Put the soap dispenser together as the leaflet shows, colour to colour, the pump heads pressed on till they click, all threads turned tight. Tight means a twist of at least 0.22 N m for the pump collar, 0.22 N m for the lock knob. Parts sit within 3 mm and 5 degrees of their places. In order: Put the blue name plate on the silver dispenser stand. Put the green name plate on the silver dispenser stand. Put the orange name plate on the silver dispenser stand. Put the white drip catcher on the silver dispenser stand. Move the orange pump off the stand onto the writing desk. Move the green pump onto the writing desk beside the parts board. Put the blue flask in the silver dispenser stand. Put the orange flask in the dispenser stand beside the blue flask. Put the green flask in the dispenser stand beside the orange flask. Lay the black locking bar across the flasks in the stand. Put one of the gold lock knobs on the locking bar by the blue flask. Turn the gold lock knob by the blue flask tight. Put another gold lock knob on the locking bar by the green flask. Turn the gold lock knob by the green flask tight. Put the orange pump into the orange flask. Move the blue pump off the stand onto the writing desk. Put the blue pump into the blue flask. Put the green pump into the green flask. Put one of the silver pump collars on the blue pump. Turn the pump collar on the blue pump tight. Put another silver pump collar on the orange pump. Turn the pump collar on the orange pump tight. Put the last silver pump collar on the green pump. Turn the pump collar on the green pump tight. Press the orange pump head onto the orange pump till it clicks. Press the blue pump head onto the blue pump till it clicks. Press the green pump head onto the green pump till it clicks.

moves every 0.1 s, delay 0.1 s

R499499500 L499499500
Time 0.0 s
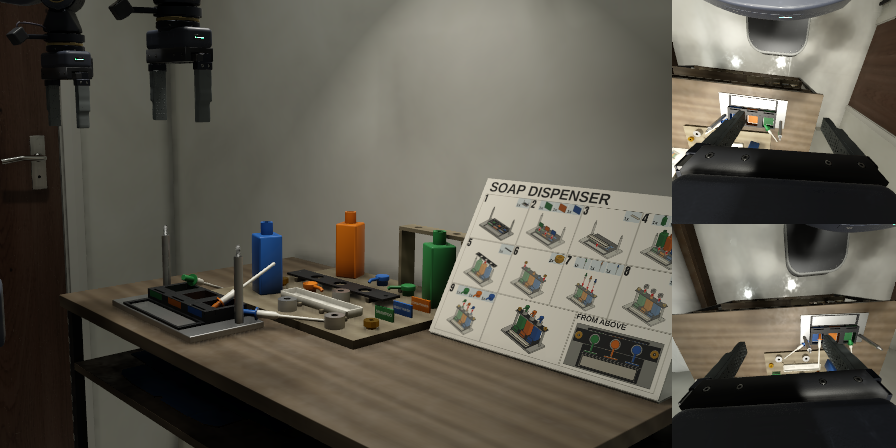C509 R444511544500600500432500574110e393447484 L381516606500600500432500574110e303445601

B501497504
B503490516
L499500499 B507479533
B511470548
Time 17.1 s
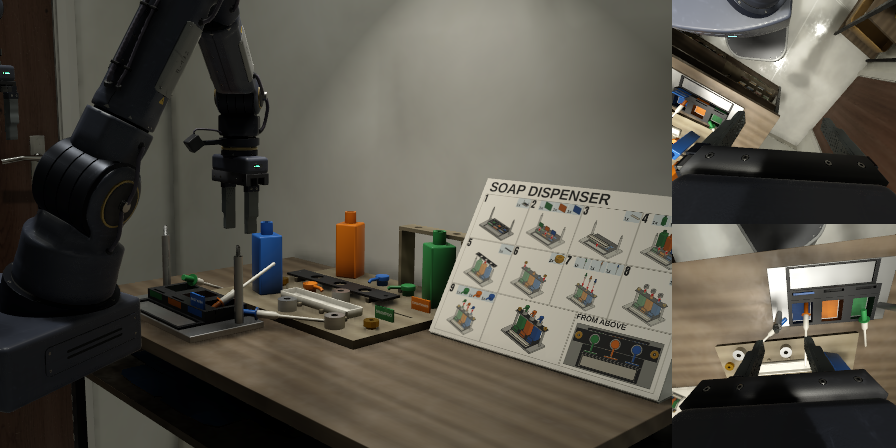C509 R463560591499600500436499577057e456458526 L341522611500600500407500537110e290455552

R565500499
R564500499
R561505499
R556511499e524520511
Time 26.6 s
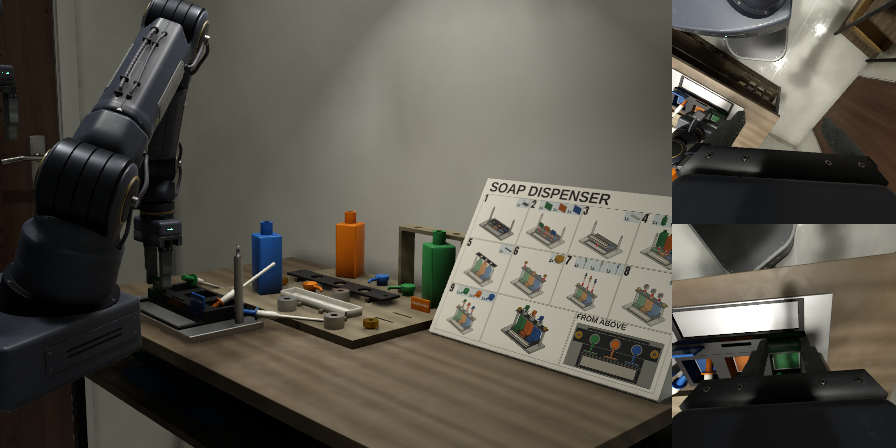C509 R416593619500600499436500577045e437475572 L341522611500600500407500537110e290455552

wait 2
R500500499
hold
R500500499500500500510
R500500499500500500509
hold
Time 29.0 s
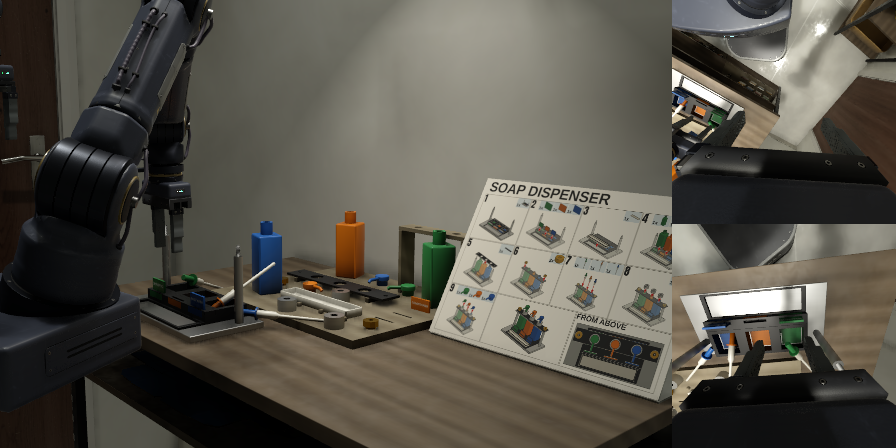C509 R423574618501600502436500577057e441466559 L341522611500600500407500537110e290455552

R560498490504500495500
R561499491504500495500
R562499491504500495500
R562499491504500495500
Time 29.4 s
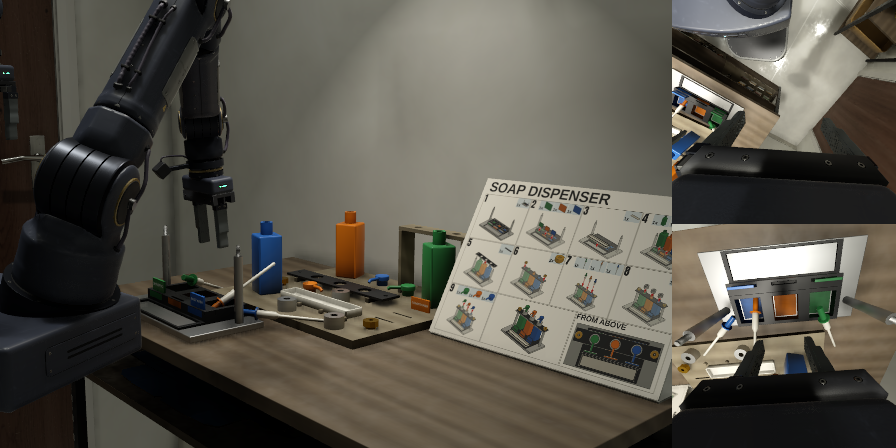C509 R447571615508599507436500577057e449464551 L341522611500600500407500537110e290455552

R561499490504500495500
R561499490505499495500
R560499491505499495500
R560499491504500495500
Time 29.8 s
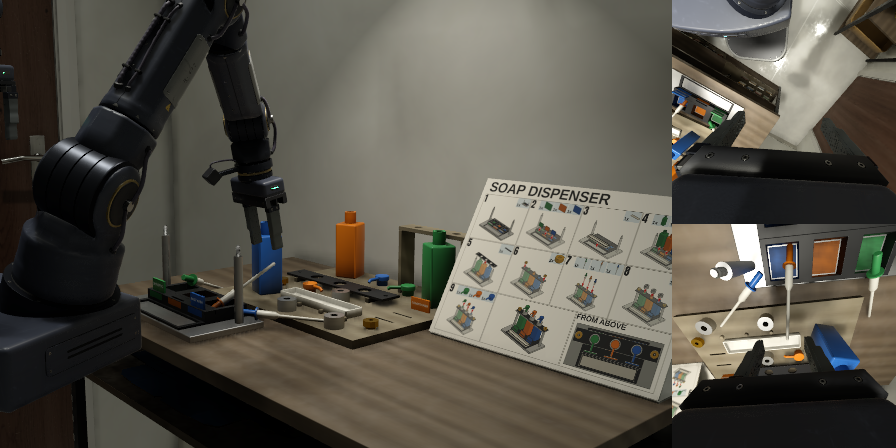C509 R472571612514598513435499576057e456464544 L341522611500600500407500537110e290455552

R562499490504500494500
R560500490504500494500
R560502490504500495500
R559506491504500495500
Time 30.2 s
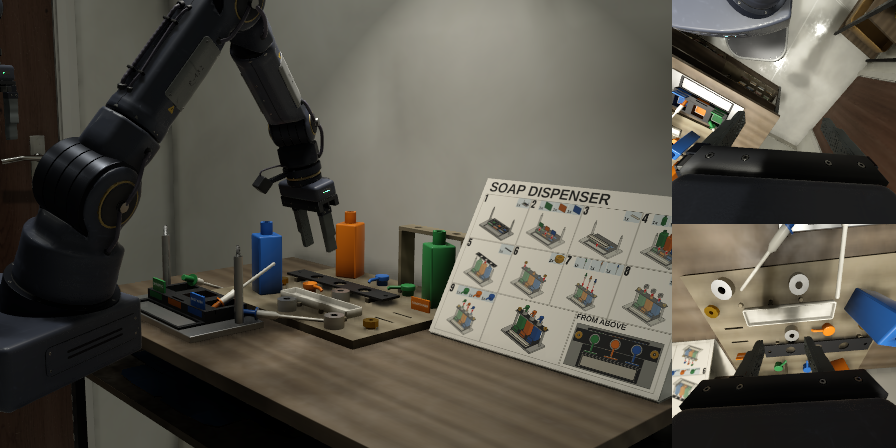C509 R497571608521596519435500576057e463466540 L341522611500600500407500537110e290455552

R557512492504500495500
R555519492504500495500
R550524493504500496500
R544527494504500496500
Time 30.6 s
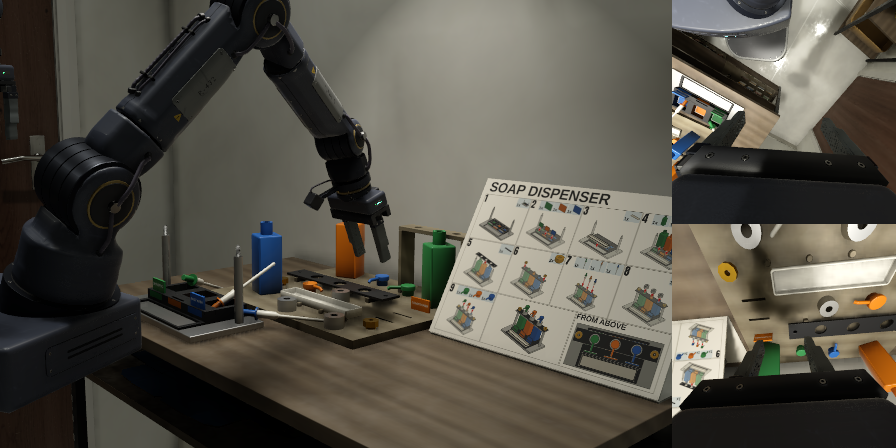C509 R522576605527593524435500576057e472473540 L341522611500600500407500537110e290455552

R536526497503500496500
R526522499
R515515501
R507510501501500499500
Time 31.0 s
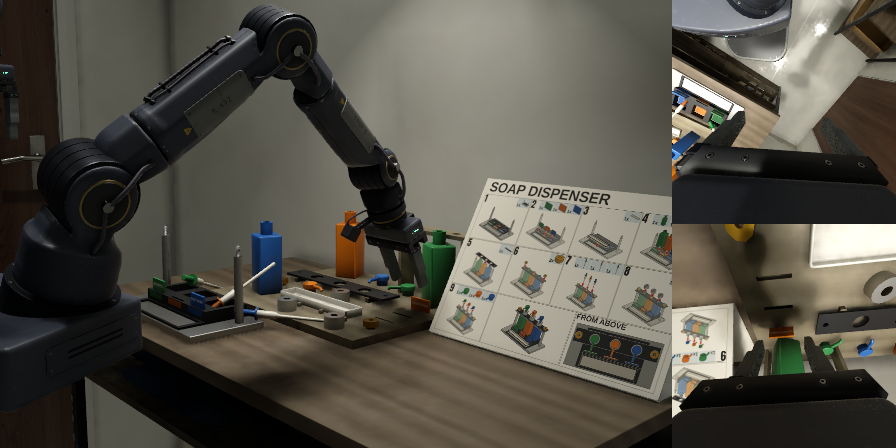C509 R537587604531591527435500576057e481483541 L341522611500600500407500537110e290455552

hold
R499501500
hold
hold
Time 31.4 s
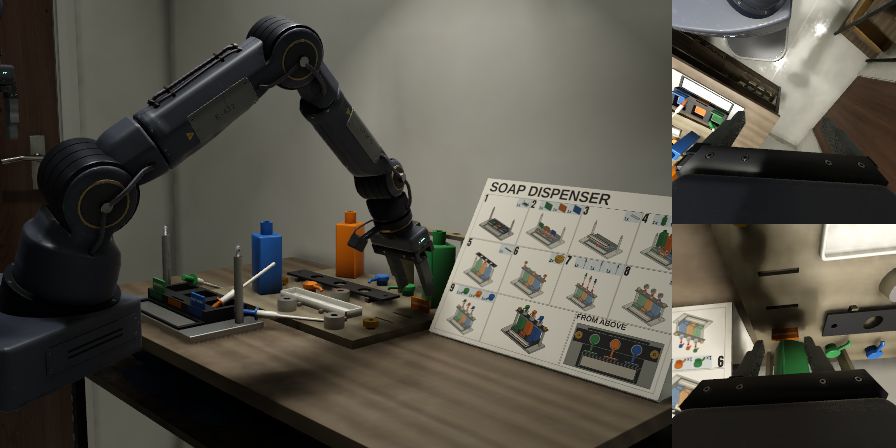C509 R539590604532591528435500576057e482486542 L341522611500600500407500537110e290455552

hold
hold
hold
R499498499
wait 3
R500503501
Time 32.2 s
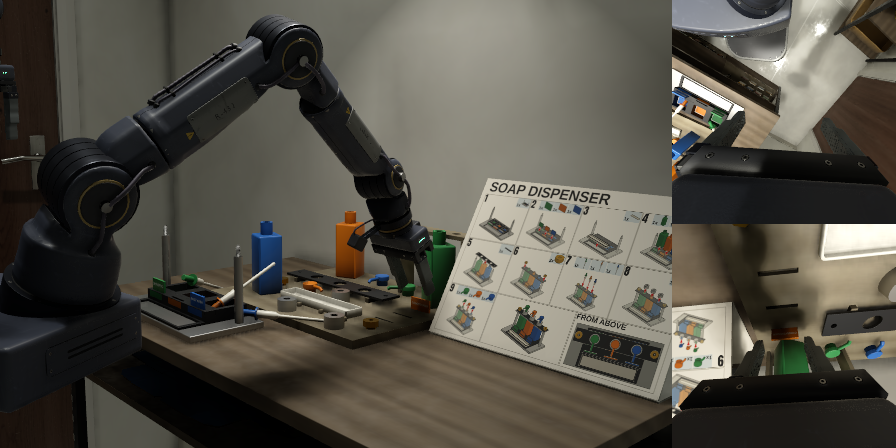C509 R539590604532591528435500576057e482486542 L341522611500600500407500537110e290455552

R502508503e506509502
R504514505
R506517506
R505516505500499500500
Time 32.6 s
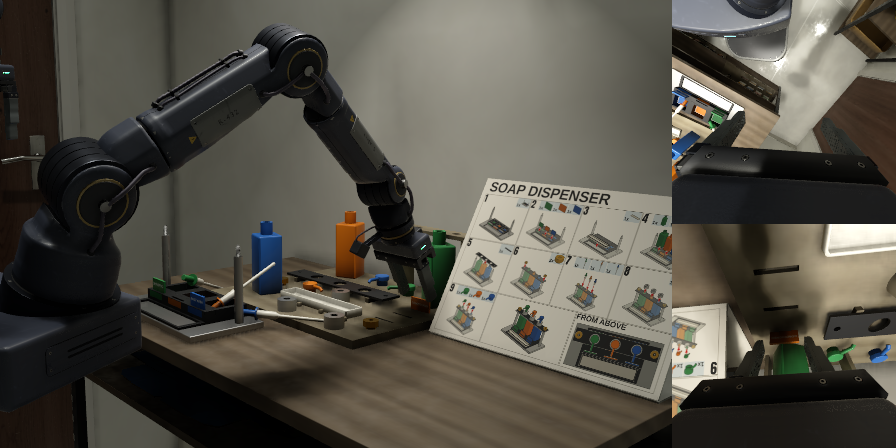C509 R540594606532591528435500576057e484489543 L341522611500600500407500537110e290455552

R505512504
R502506502
hold
R499499499
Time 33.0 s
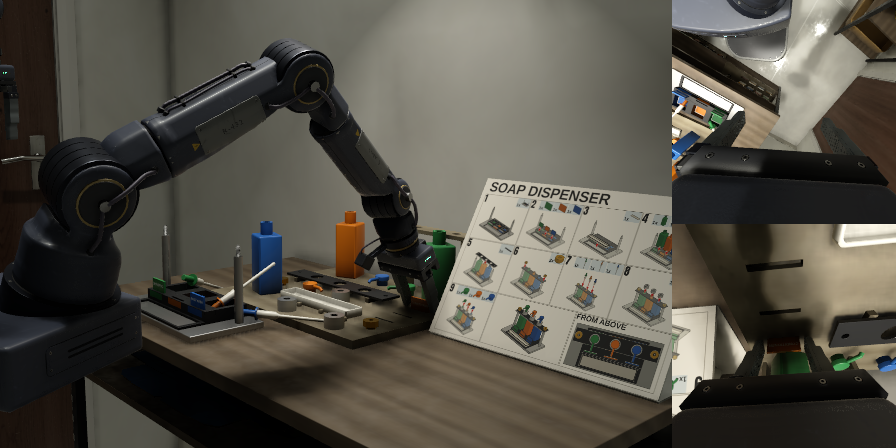C509 R542599608532591528434500575057e486494545 L341522611500600500407500537110e290455552

R499499499500500500484
hold
hold
hold
hold
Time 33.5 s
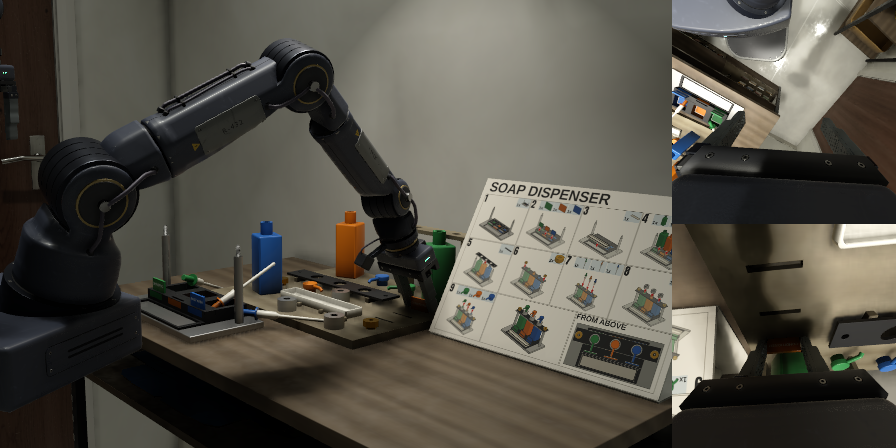C509 R542599607531591528434500575045e486494545 L341522611500600500407500537110e290455552

hold
hold
R500499499500500500496
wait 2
R499499500
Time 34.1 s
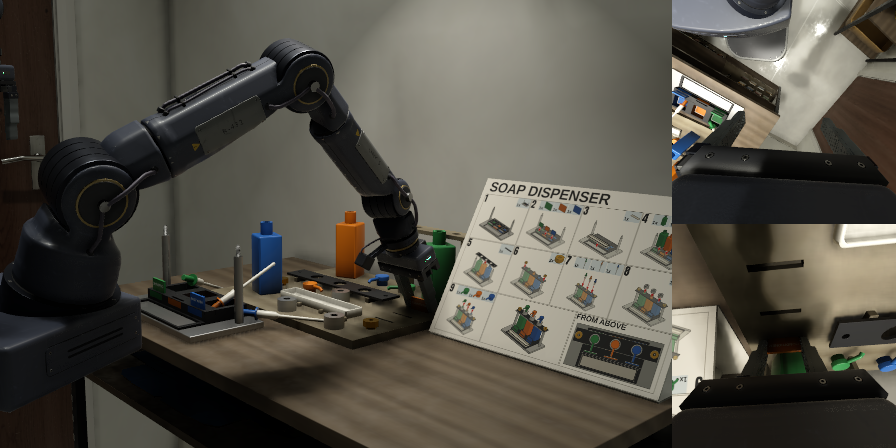C509 R542599607531591528434500575045e486494545 L341522611500600500407500537110e290455552

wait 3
R499496499
R498492499
R494485500
R488479500
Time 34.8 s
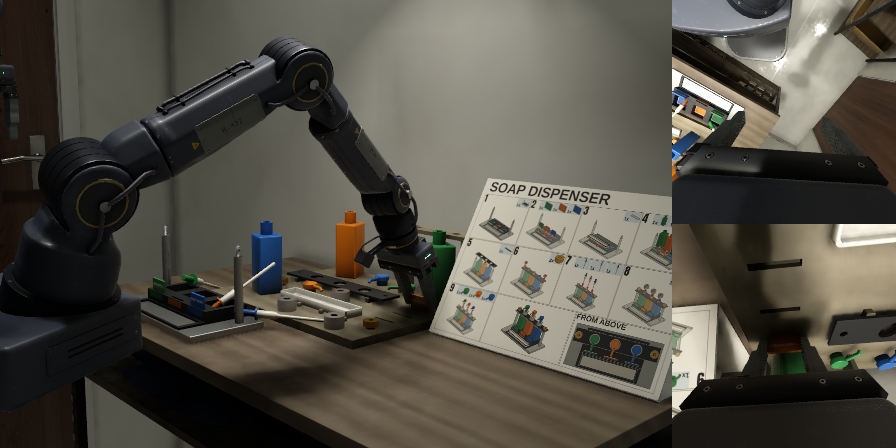C509 R542597607531591528434500575045e486493545 L341522611500600500407500537110e290455552

R477473500
R469467499
R460464498
R454465498500501500500
